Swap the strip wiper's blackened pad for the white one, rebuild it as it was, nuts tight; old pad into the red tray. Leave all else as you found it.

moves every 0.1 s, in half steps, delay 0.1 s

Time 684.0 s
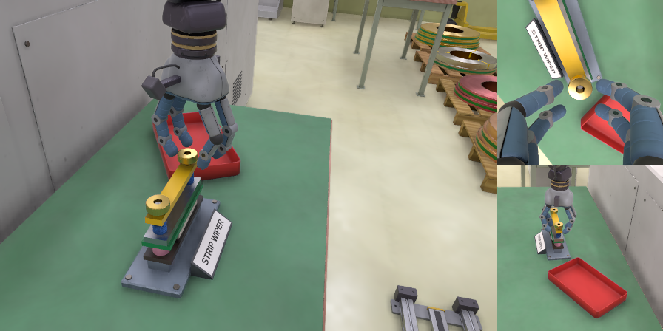C533 R486576379500600500425500567040t519472647i518528647m482528646r482472647e539456325

R511500489498608500500
R507500489500570498500
R502500496500528500500
R500500500500504500500
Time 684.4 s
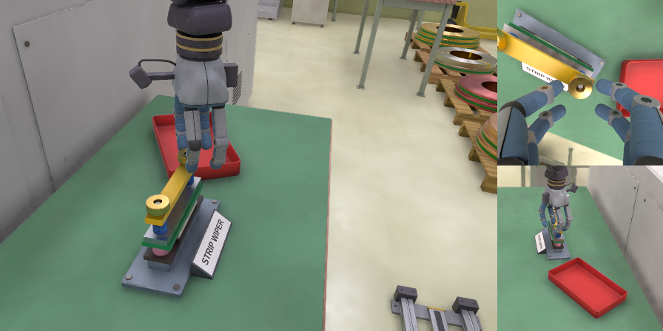C533 R488576377500600500467500594040t519472647i518528647m482528646r482472647e540456323

R500500500
hold
Rt500503500i500498500m500499500r500502500
Rt500506500i500495500m500495500r500505500
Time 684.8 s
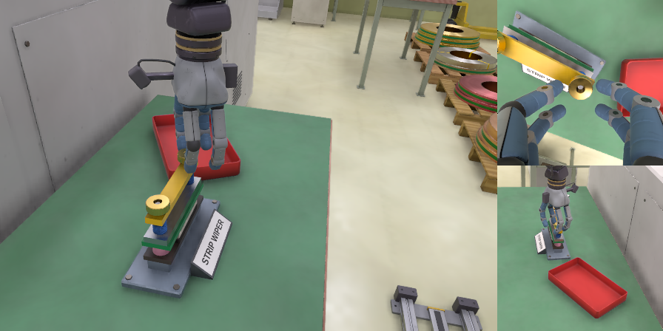C533 R487576377500600500467500595040t519472647i518528647m482528646r482472647e540456323

Rm500492500
Rt500506500i500495500m500495500r500505500
Rt500505500i500495500m500495500r500505500
Rt500504500i500495500m500496500r500505500
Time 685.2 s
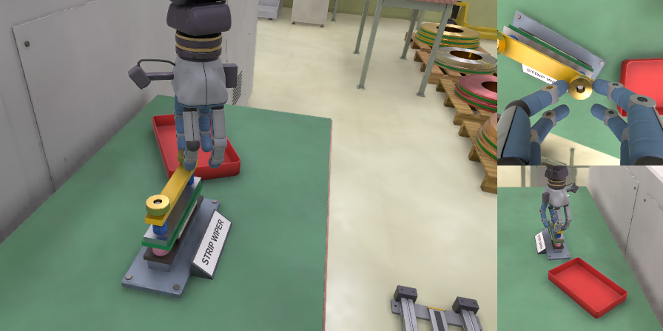C533 R487576377500600500467500595029t519479647i518523647m482522646r482477647e540456323

Rt500503499i500495499m500496499r500504499
Rt500506497i500490496m500492497r500507497
Rt500508496i500488495m500490496r500509496
R500500502500490500500i500488496
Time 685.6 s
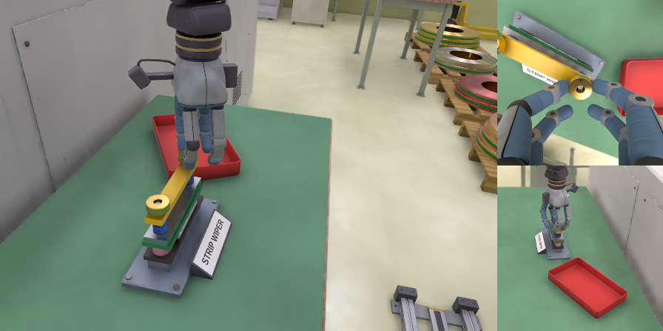C533 R487576377500600500467500595025t519480646i518521646m482514644r482485644e540456323

R500500504500478500500t500510497i500486496m500493498r500507498
R499498506500458500500
R495498509500440500500
R491500511500414500500t499511496i500484494m500497499r500503499
